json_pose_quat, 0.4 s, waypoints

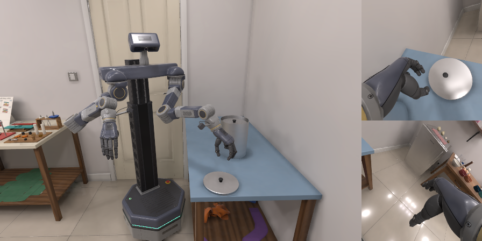R 373 -342 943, 0 0 -100, 94 -34 0, 96, tips 15 -12 123, 21 106 124, 4 106 125, -13 107 122, -28 104 102. L 653 111 887, -1 0 -100, -94 -35 1, 40, tips 15 -19 124, 24 -75 125, 6 -74 125, -10 -40 66, -21 -39 59. Base. Camera 1241 -540 1378, -78 53 -33, 56 82 -3
{"right": {"position": [0.373, -0.342, 0.943], "rotation": [0.000, 0.819, 0.573, 0.000], "gripper": 0.096, "thumb": [0.015, -0.012, 0.123], "index": [0.021, 0.106, 0.124], "middle": [0.004, 0.106, 0.125], "ring": [-0.013, 0.107, 0.122], "little": [-0.028, 0.104, 0.102]}, "left": {"position": [0.653, 0.111, 0.887], "rotation": [0.005, 0.821, -0.571, -0.002], "gripper": 0.040, "thumb": [0.015, -0.019, 0.124], "index": [0.024, -0.075, 0.125], "middle": [0.006, -0.074, 0.125], "ring": [-0.010, -0.040, 0.066], "little": [-0.021, -0.039, 0.059]}, "base": [0.000, 0.000, 0.000]}

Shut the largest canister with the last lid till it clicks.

{"right": {"rotation": [0.000, 0.819, 0.574, 0.000]}, "left": {"position": [0.682, 0.065, 0.826], "rotation": [0.001, 0.795, -0.607, 0.000], "gripper": 0.041, "middle": [0.006, -0.075, 0.125]}}
